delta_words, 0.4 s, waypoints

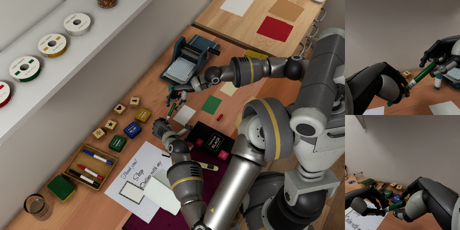R -7 1098 758, -40 67 -62, -89 -11 45, 12, tips 13 22 104, 13 57 105, 6 36 62, -8 33 55, -18 33 48. L -36 1142 709, 16 71 69, 87 23 -43, 6, tips 11 -30 104, 18 -48 105, 2 -48 105, -11 -48 102, -23 -43 92. Camera 1267, -1 84 55, 100 1 0

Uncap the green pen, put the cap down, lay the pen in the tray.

R right 1 up 1 near 2 close 1t500501500i499499500m500500501r500500500l501500501 L right 0 close 6t504458472i497527484m502515492r501507497l500500500
